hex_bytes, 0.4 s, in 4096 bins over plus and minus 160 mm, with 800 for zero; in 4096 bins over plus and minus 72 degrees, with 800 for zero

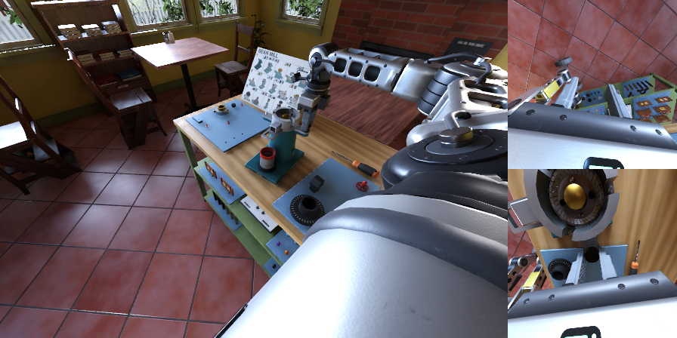R 185 363 547, 0 100 0, 63 0 77, 25. L -392 339 -2, 0 100 -1, -21 1 98, 52. Base. Head -42 47. Camera 1342, 0 73 68, 100 0 0

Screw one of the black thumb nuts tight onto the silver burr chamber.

8048048027FA8047E6A3880080080080080080087B800800800800800
